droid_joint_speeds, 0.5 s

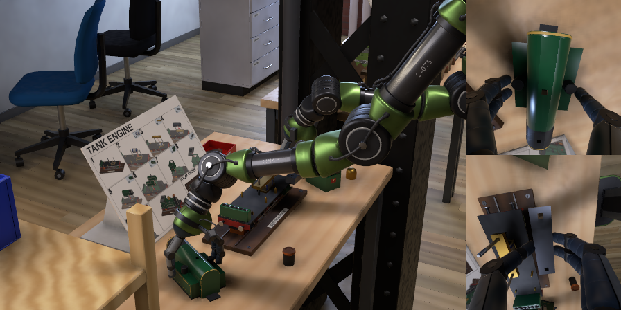R joints -26 6 90 -20 -61 -147, 533 -42 976, -1 0 -100, -100 5 1, 22, tips 0 -19 144, 12 20 145, -12 20 145. L joints 9 23 51 -38 -54 -111, 617 362 891, 0 0 -100, 50 87 0, 99, tips 0 59 146, 12 -57 147, -12 -58 147. Torso joints 830. Base. Camera -82 1416 1756, 44 -79 -42, -88 -48 -2

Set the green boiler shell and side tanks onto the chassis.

[0.02, 0.39, -0.31, 0.07, -0.04, -0.13, 0.94, 0.000, 0.000, 0.000, 0.000, 0.000, 0.000, 0.000, 0.000, 0.000, 0.00, 0.00, 0.01, 0.00, 0.00, 0.00, 0.21, 0.000, 0.000, 0.000, 0.000, 0.000, 0.000, 0.000, 0.000, 0.000, 0.000, 0.000, 0.000, 0.000]
